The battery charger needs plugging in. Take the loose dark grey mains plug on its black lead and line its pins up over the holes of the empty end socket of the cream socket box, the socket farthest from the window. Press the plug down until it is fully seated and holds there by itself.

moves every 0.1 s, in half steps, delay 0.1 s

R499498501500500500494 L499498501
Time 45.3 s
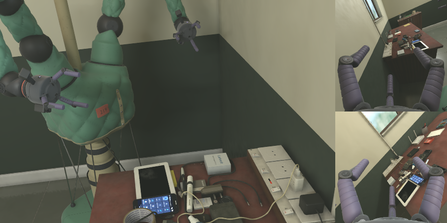C526 R431580450591507460459512409102e353495500 L517582588512507401402487487102e476497649

R506500503499498501500
R516504506493494505478
R537514510486488509500 L497496500
R557524514478482515474
R576534518472478518500
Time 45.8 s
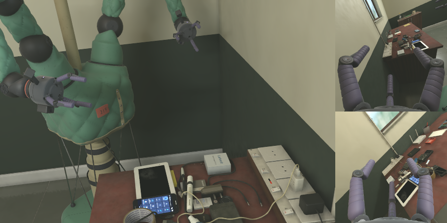C526 R436582451593509464464504407073e355496498 L517582588513507401402487487102e476497649

R584536520468474520479
R587540523468472523500
R586540522467472524500
R582540520466472523500
R579540518466472523500
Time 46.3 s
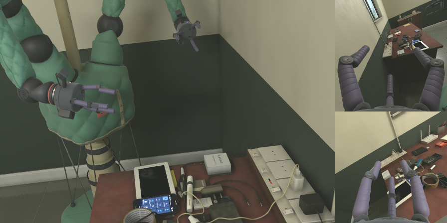C526 R454590454596517479483479404052e364502491 L517582588513507401402487487102e476497649

R576540515466472523500
R574538514467472524500
R571540514467474524500
R570540512468474523500
R565540508467474521500
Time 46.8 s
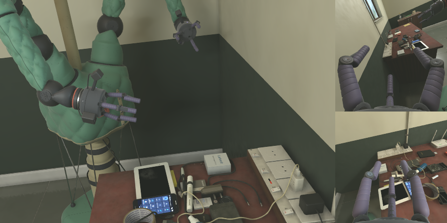C526 R470599457595530493507456411052e374506487 L517582588513507401402487487102e476497649

R562540503467472521500
R559538500466472523500
R558538499467472524500
R557538497467474524500
R555540496467474524500
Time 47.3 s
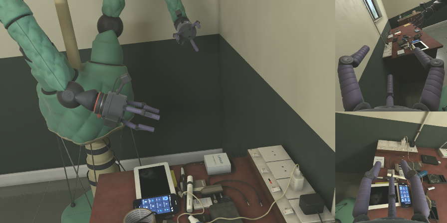C526 R483608457590544503532440427052e384510484 L517582588513507401402487487102e476497649

R552540491466474523500
R549540488466472523500
R547540484467472521500
R546540482468472523500
R544540478468474523500
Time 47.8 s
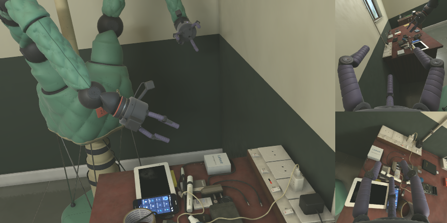C526 R493617455580559508554432450052e394515480 L517582588513507401402487487102e476497649

R544538475466474523500
R543538471466474523500
R541538467466472523500
R539540463466472523500
R538540462466472523500
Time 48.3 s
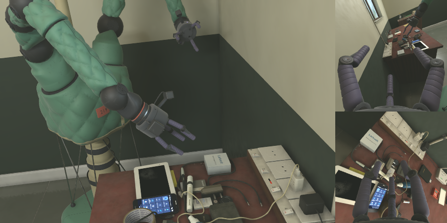C526 R502625449568573507572434479052e406521478 L517582588513507401402487487102e476497649

R539550463468476520500
R538564467471478520500
R536580476478484515500
R532588486
R525582493
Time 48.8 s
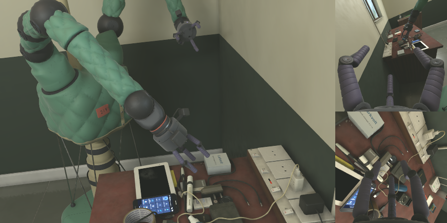C526 R511639443558582502582442501052e417533476 L517582588513507401402487487102e476497649

R517564499
R508540500
hold
hold
R499500501
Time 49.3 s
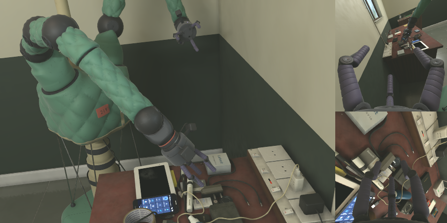C526 R513648443558582502582442502052e421541475 L517582588513507401402487487102e476497649

hold
hold
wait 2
R494494500
hold
R494494500
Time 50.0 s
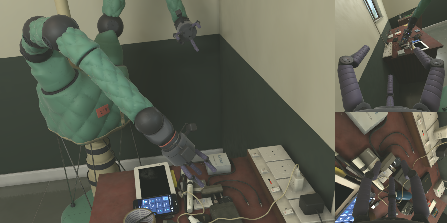C526 R513648443558582501582442502052e420541476 L517582588512507401402487487102e476497649

hold
hold
R500506500
R504516501
R508536500
R513548498
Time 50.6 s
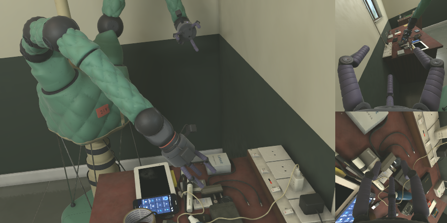C526 R514650443557582502582442502052e421543475 L517582588512507401402487487102e476497649

R510550498
R506542500
R501528499
R499516501
R497508500
